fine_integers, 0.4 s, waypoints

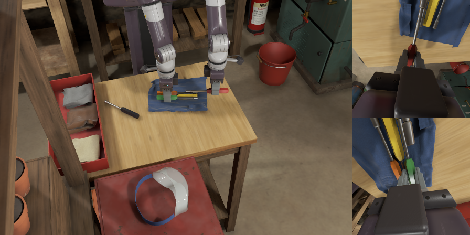R 493 -35 830, -1 0 -100, 97 -26 -1, 22. L 552 147 880, -1 0 -100, -97 24 1, 22. Base. Camera 1555 -219 1874, -66 14 -74, 23 97 -3
49256,-3483,82985,-24880,-19070,146,2152,55212,14681,87997,19367,-24638,-18,2153,0,0,0

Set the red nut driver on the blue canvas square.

49278,-3498,82419,-24880,-19073,134,0,55207,14688,88014,19368,-24638,-17,0,2,0,-2
